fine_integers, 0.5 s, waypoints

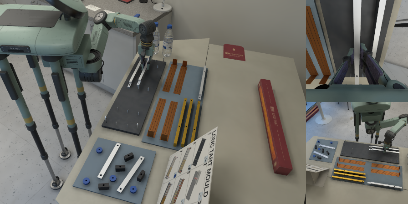R 527 105 74, 0 0 -100, -97 26 0, 13. Base. Camera 509 -1084 933, 5 72 -69, 100 -1 5
52741,10536,7406,-19123,24908,23,1349,0,0,0

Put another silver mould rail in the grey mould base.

52792,10602,6637,-19120,24922,1,0,2,3,1
